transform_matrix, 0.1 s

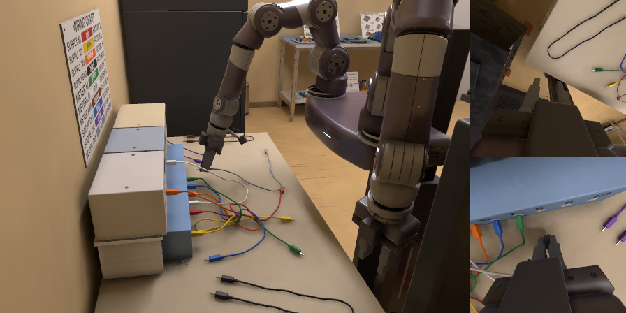R 460 -168 856, 31 -1 -95, -1 -100 1, 11. L 200 445 956, -10 -18 -98, 41 -90 12, 32. Base. Camera 551 933 1415, -15 -89 -43, -99 16 1
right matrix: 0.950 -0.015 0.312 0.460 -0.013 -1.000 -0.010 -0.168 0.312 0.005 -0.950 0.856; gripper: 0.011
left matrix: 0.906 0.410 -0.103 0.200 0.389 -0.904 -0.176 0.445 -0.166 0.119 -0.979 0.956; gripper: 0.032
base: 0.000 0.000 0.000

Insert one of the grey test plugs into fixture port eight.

right matrix: 0.947 -0.009 0.320 0.475 -0.008 -1.000 -0.006 -0.167 0.320 0.003 -0.947 0.850; gripper: 0.000
left matrix: 0.906 0.410 -0.102 0.201 0.389 -0.904 -0.177 0.445 -0.165 0.120 -0.979 0.956
